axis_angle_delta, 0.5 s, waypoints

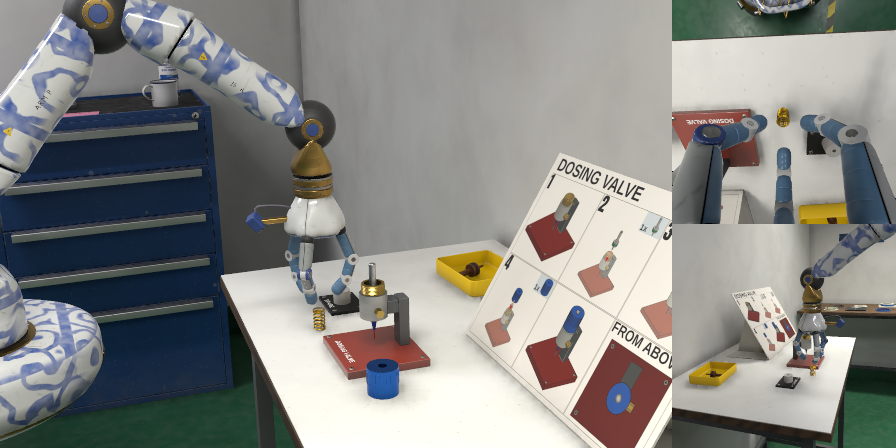R 551 -49 888, 0 0 -100, 61 79 0, 43, tips 0 -30 146, 26 15 147, -25 15 146. Camera 144 -1215 1351, 34 90 -28, 93 -36 -4

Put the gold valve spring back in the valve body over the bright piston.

position: 0.0 -0.1 -0.3; rotation: 0.07 -0.99 -0.12 0.1; gripper: 4.4; thumb: 0.0 0.0 0.0; index: 0.0 0.0 0.0; middle: 0.0 0.0 0.0
